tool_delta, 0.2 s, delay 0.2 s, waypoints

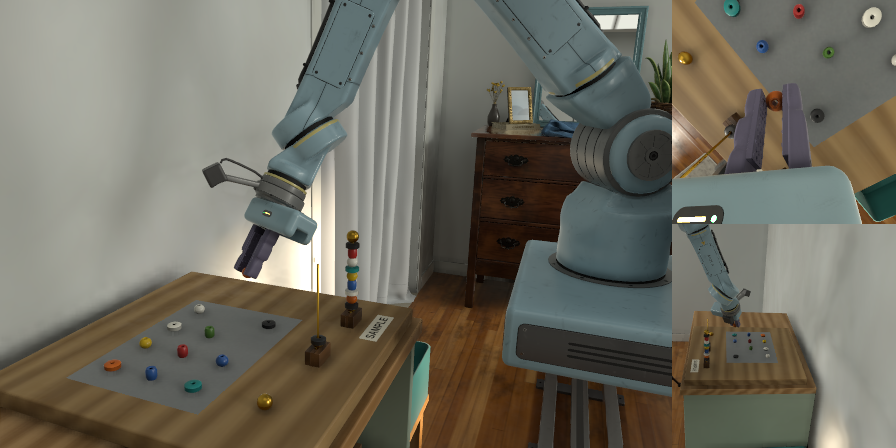R -116 247 699, -42 84 -34, -63 0 78, 14. Base. Camera 1144, 0 26 96, 100 -1 0

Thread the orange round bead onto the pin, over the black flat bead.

R505458455482500526496 B500500500
